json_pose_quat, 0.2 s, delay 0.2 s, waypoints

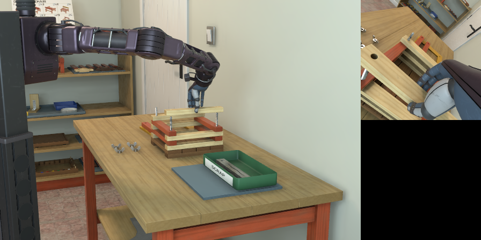R 440 -434 176, -2 0 -100, 57 82 -1, 26, tips 13 20 104, 18 58 105, 3 59 105, -11 59 102, -23 54 92. Base. Camera -1029 -1426 544, 79 57 -23, 58 -81 -1
{"arm": {"position": [0.440, -0.434, 0.176], "rotation": [0.009, -0.298, -0.955, 0.004], "gripper": 0.026, "thumb": [0.013, 0.020, 0.104], "index": [0.018, 0.058, 0.105], "middle": [0.003, 0.059, 0.105], "ring": [-0.011, 0.059, 0.102], "little": [-0.023, 0.054, 0.092]}, "base": [0.000, 0.000, 0.000]}

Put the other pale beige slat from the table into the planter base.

{"arm": {"position": [0.440, -0.435, 0.169], "rotation": [0.007, -0.289, -0.957, 0.000], "gripper": 0.011, "thumb": [0.014, 0.042, 0.097], "index": [0.017, 0.046, 0.102], "middle": [0.003, 0.053, 0.103], "ring": [-0.010, 0.057, 0.102]}}
